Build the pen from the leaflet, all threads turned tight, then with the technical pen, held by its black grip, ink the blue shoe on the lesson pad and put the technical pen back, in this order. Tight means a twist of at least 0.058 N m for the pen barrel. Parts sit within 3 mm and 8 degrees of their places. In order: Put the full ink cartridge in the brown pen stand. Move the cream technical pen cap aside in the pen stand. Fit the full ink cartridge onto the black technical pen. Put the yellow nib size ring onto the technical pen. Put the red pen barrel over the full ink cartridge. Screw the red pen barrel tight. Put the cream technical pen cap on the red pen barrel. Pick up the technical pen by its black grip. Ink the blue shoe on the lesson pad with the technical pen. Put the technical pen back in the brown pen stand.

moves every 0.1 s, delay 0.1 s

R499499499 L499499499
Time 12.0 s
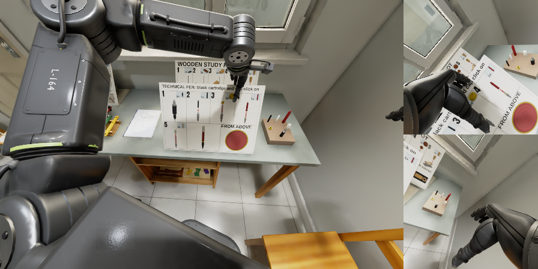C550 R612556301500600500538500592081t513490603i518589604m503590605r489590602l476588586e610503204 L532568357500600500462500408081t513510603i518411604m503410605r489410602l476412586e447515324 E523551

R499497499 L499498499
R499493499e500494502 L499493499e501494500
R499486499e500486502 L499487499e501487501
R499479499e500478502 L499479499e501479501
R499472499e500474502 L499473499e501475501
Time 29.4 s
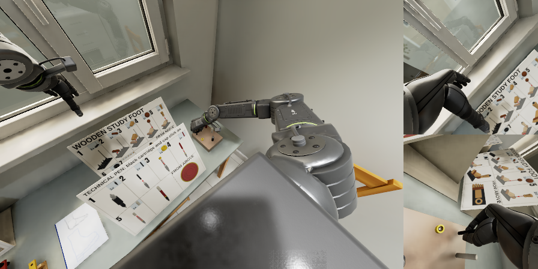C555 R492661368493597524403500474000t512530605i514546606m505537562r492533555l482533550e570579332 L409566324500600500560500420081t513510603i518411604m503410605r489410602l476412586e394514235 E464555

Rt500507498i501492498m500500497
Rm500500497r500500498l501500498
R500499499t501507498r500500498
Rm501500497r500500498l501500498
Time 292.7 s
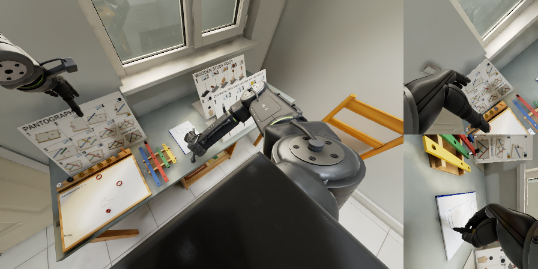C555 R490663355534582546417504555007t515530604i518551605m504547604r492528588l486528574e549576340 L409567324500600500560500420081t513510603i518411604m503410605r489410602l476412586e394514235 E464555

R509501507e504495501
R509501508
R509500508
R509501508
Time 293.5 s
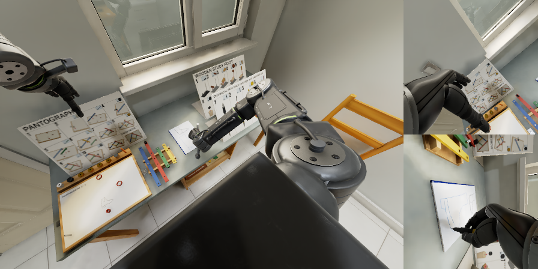C555 R495663360534582546417504555007t515530604i518551605m504547604r492528588l486528574e553574340 L409567324500600500560500420081t513510603i518411604m503410605r489410602l476412586e394514235 E464555

R504501509
R503501507
R502501506
R500501505
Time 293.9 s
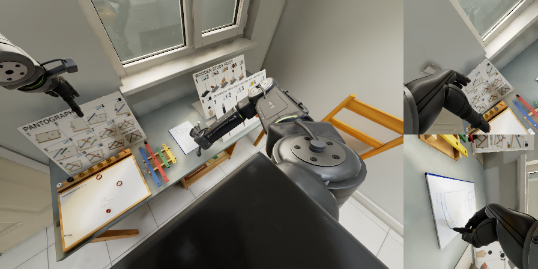C555 R496663363534582546417504555007t515530604i518551605m504547604r492528588l486528574e554573340 L409567324500600500560500420081t513510603i518411604m503410605r489410602l476412586e394514235 E464555

R498500504
R496500504
R495501503
R495501503
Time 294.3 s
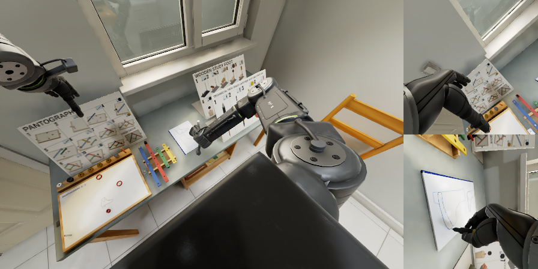C555 R495663364535581546417504555007t515529604i518550605m504547604r492528588l486528574e553573340 L409567324500600500560500420081t513510603i518411604m503410605r489410602l476412586e394514235 E464555

hold
hold
hold
hold
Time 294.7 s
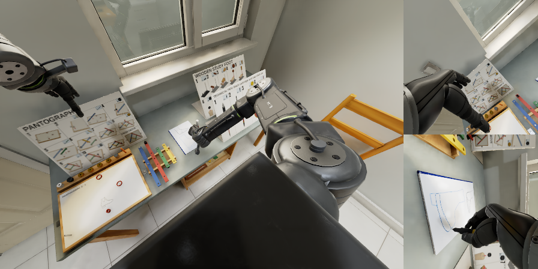C555 R494663365535581546417504555007t515529604i518550605m504547604r492528588l486528574e552573340 L409567324500600500560500420081t513510603i518411604m503410605r489410602l476412586e394514235 E464555

R498500502
R496500504
R494500506
R494501505
R494500504
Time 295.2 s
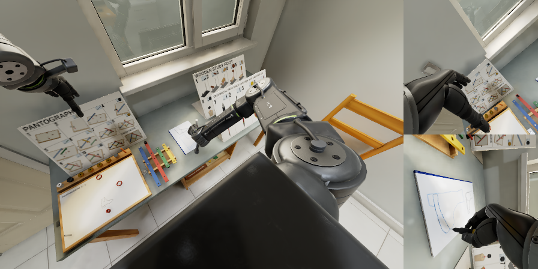C555 R493663366535581546417504555007t515529604i518550605m504547604r492528588l486528574e551573340 L409567324500600500560500420081t513510603i518411604m503410605r489410602l476412586e394514235 E464555

R494500503
R493500501
R492501500e491501501
R492501498e491501501
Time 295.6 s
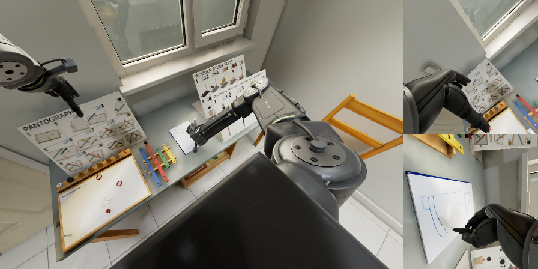C555 R490663367535581546417504555007t515529604i518550605m504547604r492528588l486528574e549574340 L409567324500600500560500420081t513510603i518411604m503410605r489410602l476412586e394514235 E464555

R493500497e491500501
R492500495
R492500494
R491500494
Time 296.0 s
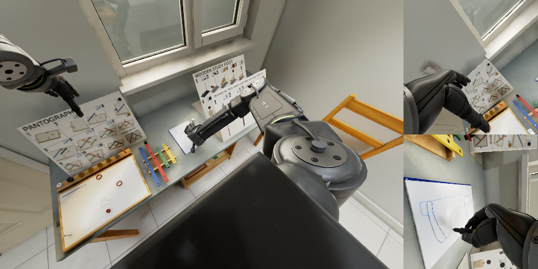C555 R488663366535581547417504555007t515529604i518550605m504547604r492528588l486528574e546574341 L409567324500600500560500420081t513510603i518411604m503410605r489410602l476412586e394514235 E464555

R490500494
R490500494
R491500495
R492500497
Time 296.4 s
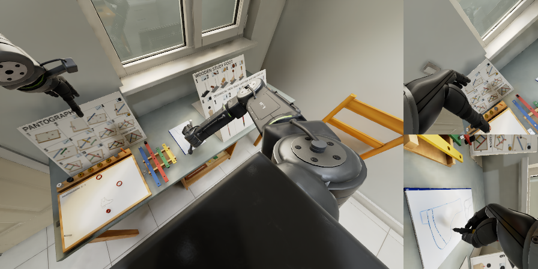C555 R485663365535581547417504555007t515529604i518550605m504547604r492528588l486528574e544575340 L409567324500600500560500420081t513510603i518411604m503410605r489410602l476412586e394514235 E464555

R491500498
R490500499
R490500500
R490500502
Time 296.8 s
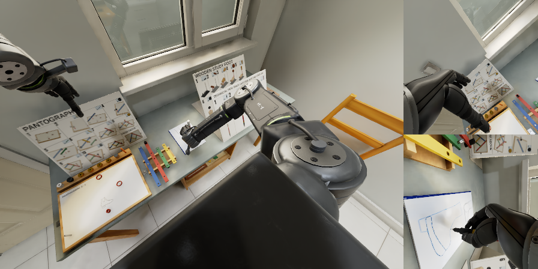C555 R482663364535581546417504555007t515529604i518550605m504547604r492528588l486528574e541575340 L409567324500600500560500420081t513510603i518411604m503410605r489410602l476412586e394514235 E464555

R489500503
R489500503
R490500503
R492500503
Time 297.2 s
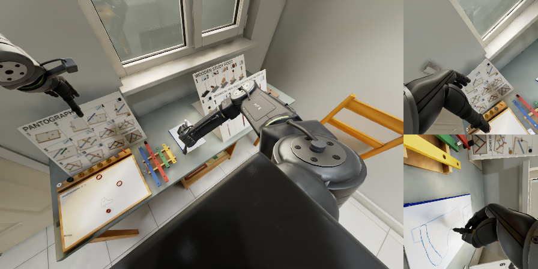C555 R478663366535581546417504555007t515529604i518550605m504547604r492528588l486528574e538576340 L409567324500600500560500420081t513510603i518411604m503410605r489410602l476412586e394514235 E464555

R493500504
R494500505
R494500507e492499500
R494500508e491499500
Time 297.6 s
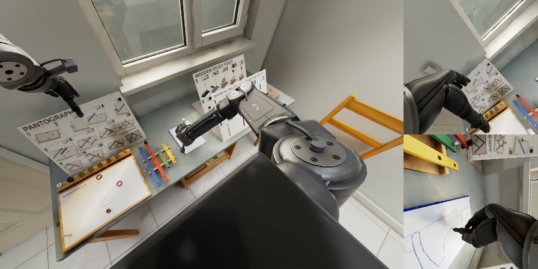C555 R476663367535581546417504555007t515529604i518550605m504547604r492528588l486528574e536576340 L409567324500600500560500420081t513510603i518411604m503410605r489410602l476412586e394514235 E464555

R494500509e492499500
R494500509e492499500
R494500509e493501499
R495500508e494501499
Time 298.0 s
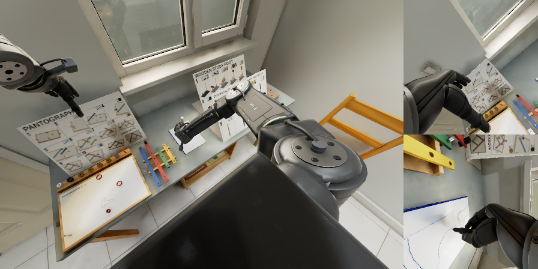C555 R473663370535582546417504555007t515529604i518550605m504547604r492528588l486528574e534575340 L409567324500600500560500420081t513510603i518411604m503410605r489410602l476412586e394514235 E464555

R495500507
R496500505
hold
R499500501
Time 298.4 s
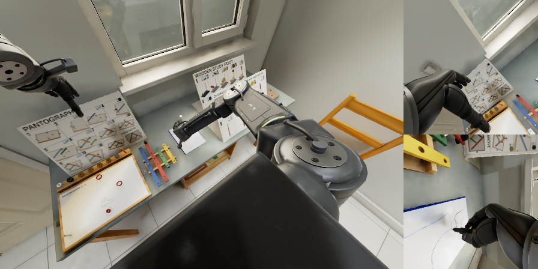C555 R472663373535582546417504555007t515529604i518550605m504547604r492528588l486528574e533575340 L409567324500600500560500420081t513510603i518411604m503410605r489410602l476412586e394514235 E464555

hold
hold
hold
R499500499
R497500498
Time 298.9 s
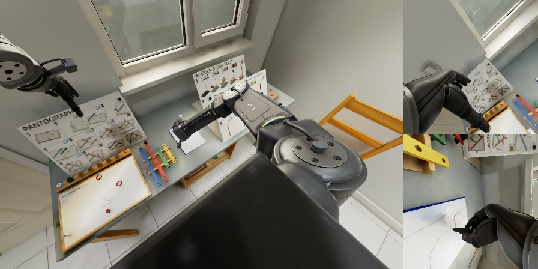C555 R471663373535581546417504555007t515529604i518550605m504547604r492528588l486528574e532575340 L409567324500600500560500420081t513510603i518411604m503410605r489410602l476412586e394514235 E464555

R495500496
R493500494
R493500492
R492500492
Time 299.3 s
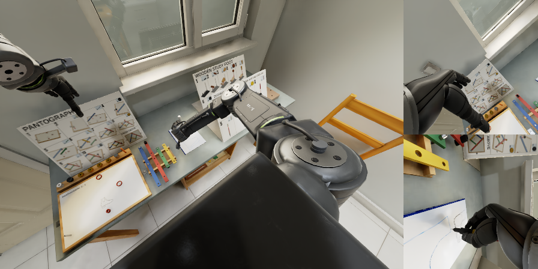C555 R469663371535581547417504555007t515529604i518550605m504547604r492528588l486528574e531576339 L409567324500600500560500420081t513510603i518411604m503410605r489410602l476412586e394514235 E464555

R492500492
R492500492
R492500492
R492500492
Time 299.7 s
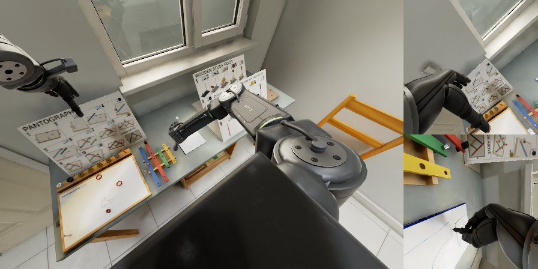C555 R467663369535581547417504555007t515529604i518550605m504547604r492528588l486528574e529577339 L409567324500600500560500420081t513510603i518411604m503410605r489410602l476412586e394514235 E464555

R493500493
R494500494
R496500495
R497500496
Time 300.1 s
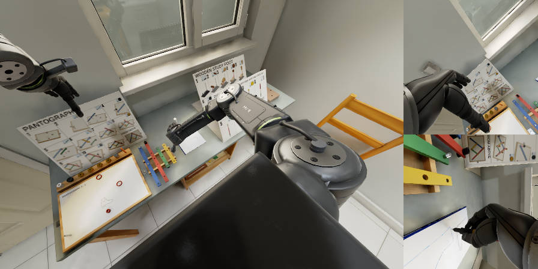C555 R464663367535581546417504555007t515529604i518550605m504547604r492528588l486528574e527578338 L409567324500600500560500420081t513510603i518411604m503410605r489410602l476412586e394514235 E464555

hold
hold
hold
R501500497
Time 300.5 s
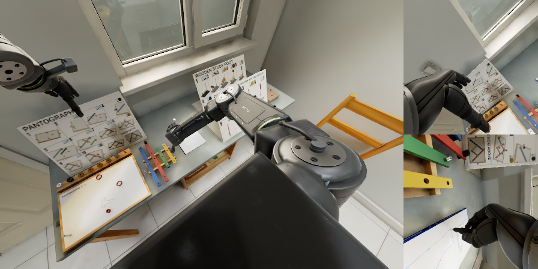C555 R464663367535581546417504555007t515529604i518550605m504547604r492528588l486528574e527578338 L409567324500600500560500420081t513510603i518411604m503410605r489410602l476412586e394514235 E464555

R503500496
R505500494
R507500493e502498501
R508500492
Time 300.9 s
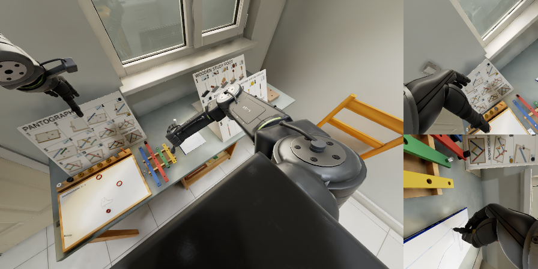C555 R465663365535581547417504555007t515529604i518551605m504547604r492528588l486528574e528578338 L409567324500600500560500420081t513510603i518411604m503410605r489410602l476412586e394513235 E464555

R509500493
R508500492
R508500492
R508500491
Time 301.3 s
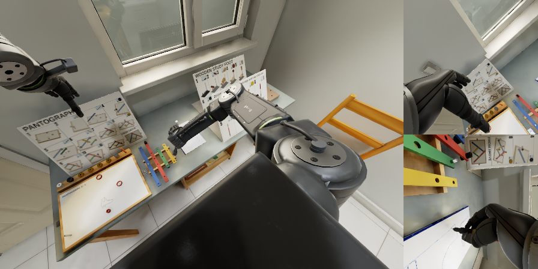C555 R468663363535581547417504555007t515529604i518551605m504547604r492528588l486528574e530577339 L409567324500600500560500420081t513510603i518411604m503410605r489410602l476412586e394514235 E464555

R508500491
R508500491
R508500491
R507500491
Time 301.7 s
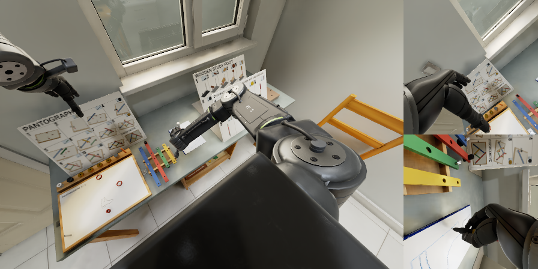C555 R470663360534582547417504555007t515529604i518551605m504547604r492528588l486528574e532577339 L409567324500600500560500420081t513510603i518411604m503410605r489410602l476412586e394514235 E464555

R507500491
R507500490
R507500490
R507500491
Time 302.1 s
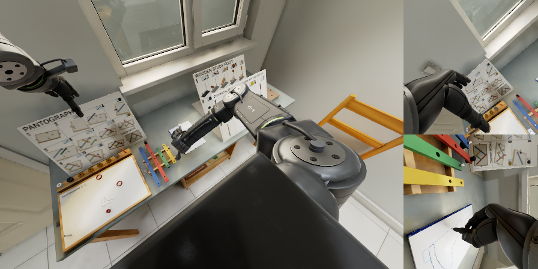C555 R472663357534581547417504555007t515529604i518551605m504547604r492528588l486528574e534578339 L409567324500600500560500420081t513510603i518411604m503410605r489410602l476412586e394514235 E464555

R507501492
R507501492e502499501
R507500491e501499501
R508500490e502499501
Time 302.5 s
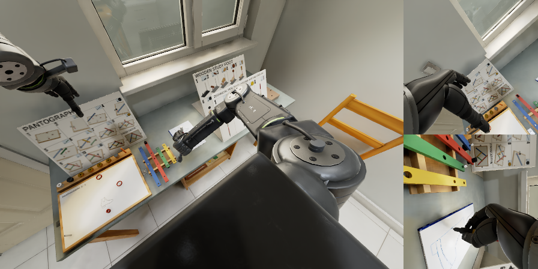C555 R474663354534581547417504555007t515530604i518551605m504547604r492528588l486528574e535577339 L409567324500600500560500420081t513510603i518411604m503410605r489410602l476412586e394513235 E464555

R507500491
R507501491
R507501491
R508500491
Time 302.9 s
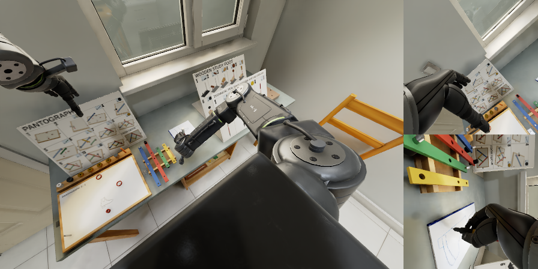C555 R477663351534581547417504555007t515530604i518551605m504547604r492528588l486528574e536578339 L409566324500600500560500420081t513510603i518411604m503410605r489410602l476412586e394513235 E464555

R508500491
R508500491
R507501491
R507501491
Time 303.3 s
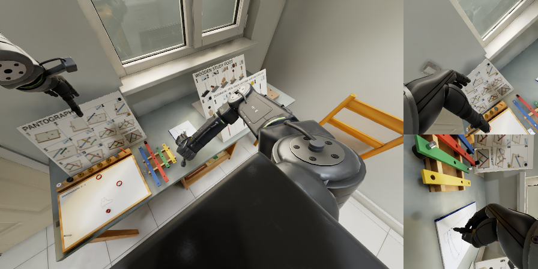C555 R479663348534581547417504555007t515530604i518551605m504547604r492528588l486528574e538578339 L409566324500600500560500420081t513510603i518411604m503410605r489410602l476412586e394513235 E464555

R507501490
R507500491
R506500492
R505501494
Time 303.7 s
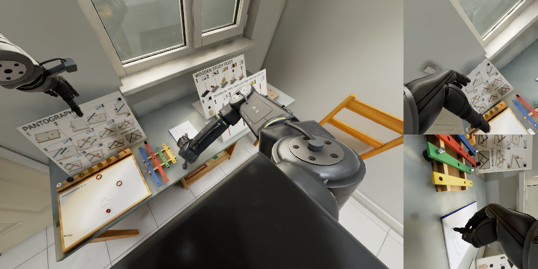C555 R481663346534581547417504555007t515530604i518551605m504547604r492528588l486528574e539579339 L409566324500600500560500420081t513510603i518411604m503410605r489410602l476412586e394513235 E464555

R504501496
hold
hold
hold
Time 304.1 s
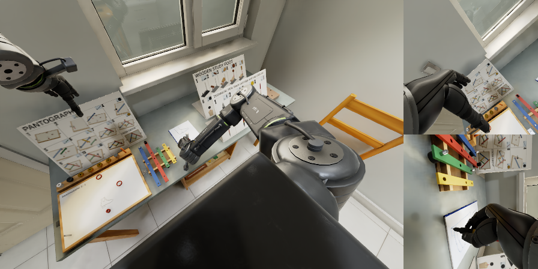C555 R482663345534581547417504555007t515530604i518551605m504547604r492528588l486528574e540579339 L409566324500600500560500420081t513510603i518411604m503410605r489410602l476412586e394513235 E464555

R502500501
R504500502
R506501503
R508501504
R508501505e504496501
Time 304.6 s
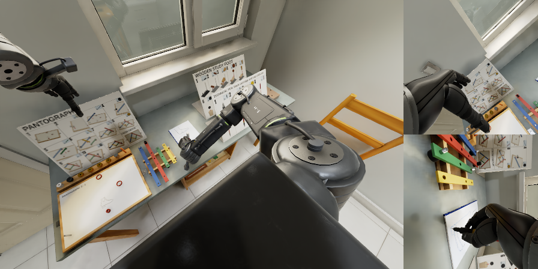C555 R483663346534582546417504555007t515530604i518551605m504547604r492528588l486528574e541579339 L409566324500600500560500420081t513510603i518411604m503410605r489410602l476412586e394513235 E464555

R508501505e503495502
R506501505
R505501504
R503500505
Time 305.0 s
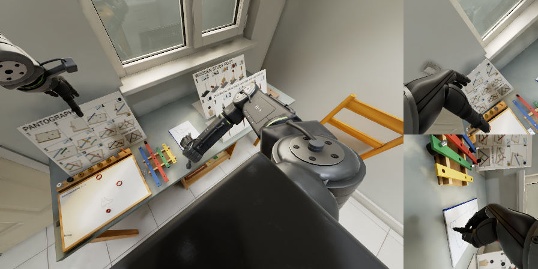C555 R485663347534582546417504555007t515530604i518551605m504547604r492528587l486528574e542577340 L409567324500600500560500420081t513510603i518411604m503410605r489410602l476412586e394514235 E464555

R502500506
R500500506
R499501506
R499501505
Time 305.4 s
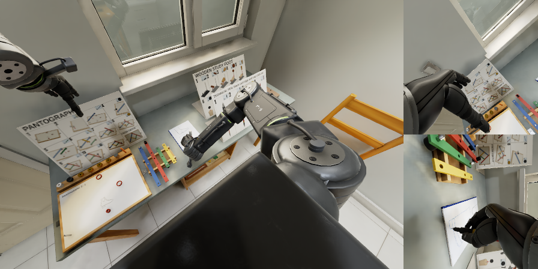C555 R485663349535582546417504555007t515529604i518551605m504547604r492528587l486528574e543577340 L409566324500600500560500420081t513510603i518411604m503410605r489410602l476412586e394513235 E464555

R499500504
hold
hold
hold
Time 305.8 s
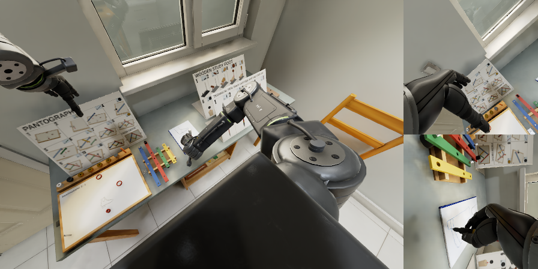C555 R485663350535582546417504555007t515529604i518550605m504547604r492528587l486528574e542576340 L409566324500600500560500420081t513510603i518411604m503410605r489410602l476412586e394513235 E464555

hold
R500493501
R499483503
R495470510
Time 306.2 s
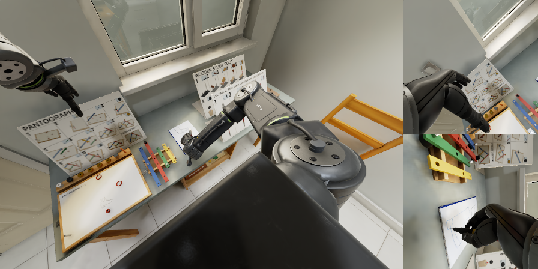C555 R485661350535582546417504555007t515529604i518550605m504547604r492528587l486528574e543575340 L409566324500600500560500420081t513510603i518411604m503410605r489410602l476412586e394513235 E464555

R492460518e506473508
R488451525501500500500
R487448528
R488454525501500500500
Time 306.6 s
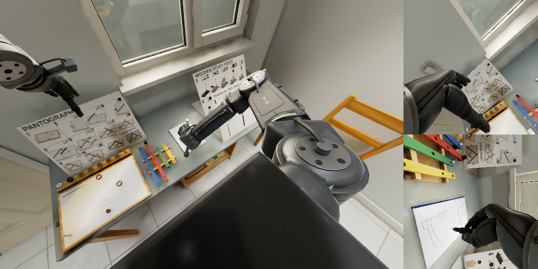C555 R481646358535581547417504555007t515529604i518550605m504547604r492528587l486528574e546566343 L409567324500600500560500420081t513510603i518411604m503410605r489410602l476412586e394513235 E464555

R491464519
R495478511
R498489505
hold
